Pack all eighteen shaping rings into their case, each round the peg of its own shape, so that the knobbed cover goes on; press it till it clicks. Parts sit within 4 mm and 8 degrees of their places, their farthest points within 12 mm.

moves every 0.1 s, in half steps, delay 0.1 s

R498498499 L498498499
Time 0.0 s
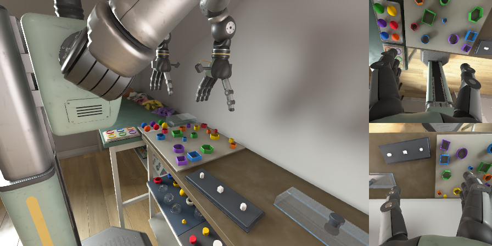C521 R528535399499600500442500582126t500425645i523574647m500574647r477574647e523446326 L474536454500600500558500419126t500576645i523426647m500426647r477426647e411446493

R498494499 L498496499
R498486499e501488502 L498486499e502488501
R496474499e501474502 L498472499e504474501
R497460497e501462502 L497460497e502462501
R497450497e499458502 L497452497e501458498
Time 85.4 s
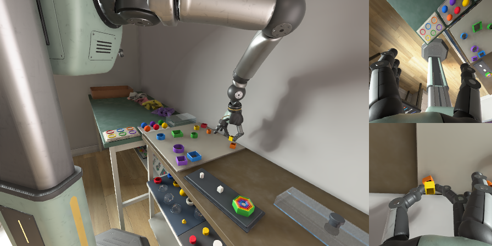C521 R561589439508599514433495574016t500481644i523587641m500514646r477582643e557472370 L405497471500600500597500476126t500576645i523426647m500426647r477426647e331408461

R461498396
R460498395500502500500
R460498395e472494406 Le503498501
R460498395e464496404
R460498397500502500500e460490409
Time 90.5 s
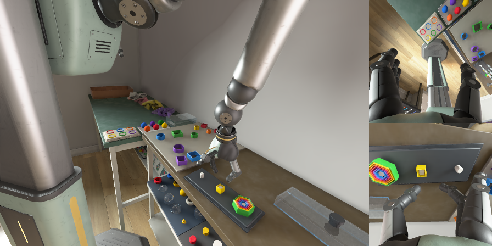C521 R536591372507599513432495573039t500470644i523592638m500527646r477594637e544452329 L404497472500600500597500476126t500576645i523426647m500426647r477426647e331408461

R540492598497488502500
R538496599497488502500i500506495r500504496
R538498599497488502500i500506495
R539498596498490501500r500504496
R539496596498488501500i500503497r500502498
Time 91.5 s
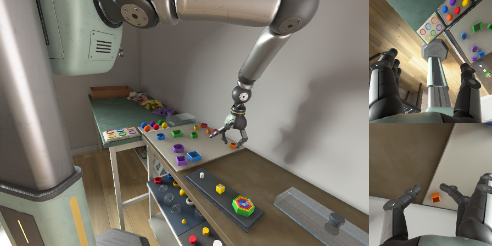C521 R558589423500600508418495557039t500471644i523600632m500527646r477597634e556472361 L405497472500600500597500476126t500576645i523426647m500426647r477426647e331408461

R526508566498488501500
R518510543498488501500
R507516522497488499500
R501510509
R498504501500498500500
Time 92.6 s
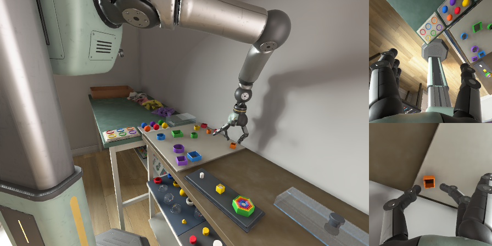C521 R566593442497600504411496545039t500471644i523600631m500527646r477598633e555480378 L405497472500600500597500476126t500576645i523426647m500426647r477426647e331408460

R501534497
R499528498
R499514498
R496502498
R496498498
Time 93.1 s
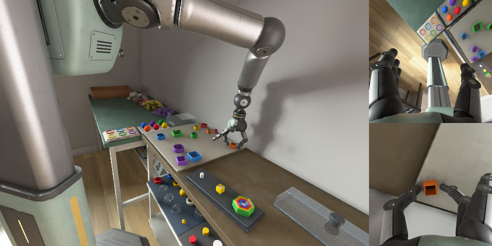C521 R566601442498600504411496546039t500471644i523600631m500527646r477598633e555483382 L405497472500600500597500476126t500576645i523426647m500426647r477426647e331408460

hold
hold
hold
Rt500503500i500502498m500497500
Rt500506500m500493500
Rt500509500m500495500
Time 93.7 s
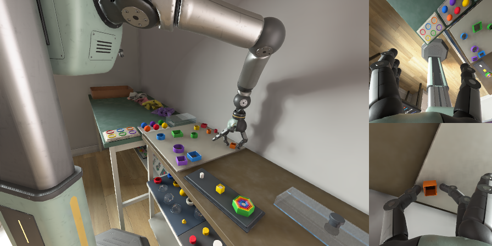C521 R566601442498600504411496546037t500472644i523600631m500526646r477598633e555483381 L405497472500600500597500476126t500576645i523426647m500426647r477426647e331408460

Rt500504500m500495500
Rt500504500m500495500
Rt500499500m500499500
Rt500503499i500502498m500495498r500504497
Rt500506498i500499501m500491496r500501499
Rt500509498i500496504m500488496r500497503
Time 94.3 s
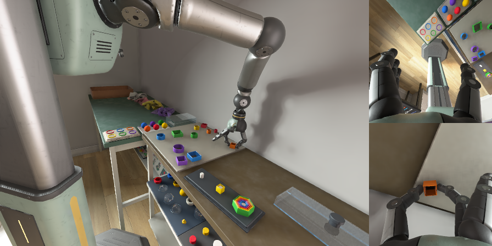C521 R566601441498600504411496546025t500477644i523599632m500520646r477598633e555483381 L405497472500600500597500476126t500576645i523426647m500426647r477426647e331408460

Ri500494505m500490497r500493505
R499488498i500493505m500490497r500494505
R499470498i500494505m500489497r500493505
R492456488500502500500r500493504
R485452469500508500500i500496502r500495503
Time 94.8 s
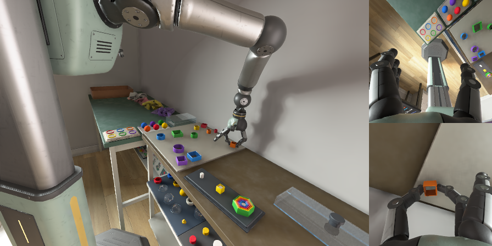C521 R566599441498600504411496546023t500479644i523593637m500519646r477594637e555482380 L405497472500600500597500476126t500576645i523426647m500426647r477426647e331408460

R476458444500512500500i500498501r500495503
R465470418500512500500r500493504
R458482403500512500500
R457490401500512500500
R457494401500512500500
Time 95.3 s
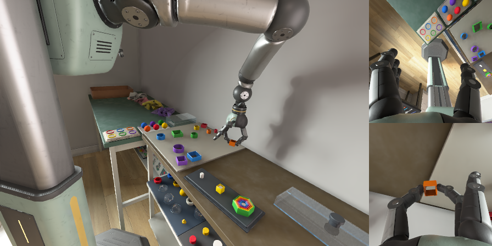C521 R559589425499600504416497554023t500479644i523584643m500519646r477583643e556473363 L405497472500600500597500476126t500576645i523426647m500426647r477426647e331408461

R456498400500512500500
R457498401500512500500
R457498401500512500500e482466435
R456498400501512502500
R456498400501512502500
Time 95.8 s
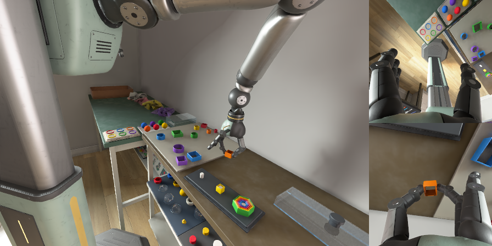C521 R548589398499600504423497564023t500479644i523584643m500519646r477581644e552463344 L405497472500600500597500476126t500576645i523426647m500426647r477426647e331408461

R457500397498512501500
R457500401500512500500
R462500408500512500500
R465500420500512500500e476476468
R475502443500512500500
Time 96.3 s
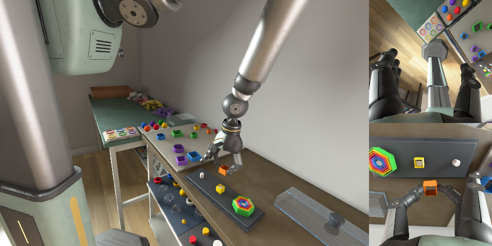C521 R538589374499600504430497572023t500479644i523584643m500519646r477581644e545452331 L405497472500600500597500476126t500576645i523426647m500426647r477426647e331408461

R484506465500512500500
R492508481500508500500
R496506491
R498502497
R496500498
